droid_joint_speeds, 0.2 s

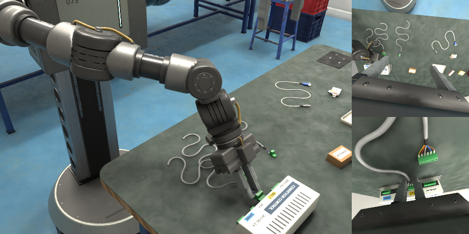R joints 90 -16 -108 40 -54 -15 139, 739 75 27, 60 8 -79, -14 99 0, 18. L joints 142 19 -138 76 -80 53 131, 558 296 331, 0 0 -100, 0 100 0, 110. Torso joints 626. Camera 1061 -373 611, -66 47 -58, 58 82 1

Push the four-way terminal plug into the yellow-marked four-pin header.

[-0.04, -0.11, -0.04, -0.33, 0.05, 0.15, -0.16, 0.87, -0.02, -0.02, -0.02, -0.03, 0.00, 0.01, -0.02, 0.00, 0.000]
